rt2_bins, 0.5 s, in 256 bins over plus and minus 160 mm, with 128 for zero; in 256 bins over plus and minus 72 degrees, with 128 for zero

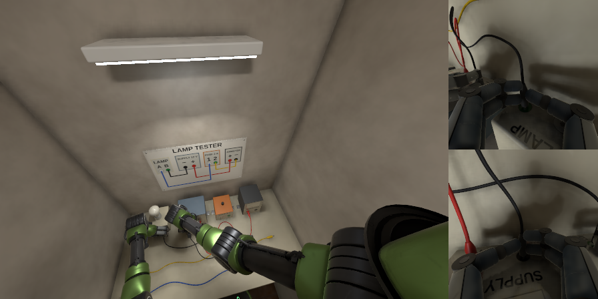R 480 119 893, 2 19 -98, -7 98 19, 3, tips 0 -12 126, 12 8 130, -12 9 130. L 481 250 895, 0 -56 -83, 14 82 -56, 3, tips 0 11 127, 12 -10 130, -12 -8 130. Base. Camera 109 -15 1843, 72 -16 -68, -22 -98 0

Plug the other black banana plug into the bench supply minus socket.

0 134 128 129 128 125 127 255 128 129 128 128 127 128 128 128 128 133 128 129 128 126 129 255 128 128 128 128 129 128 128 128 128 128 128 128
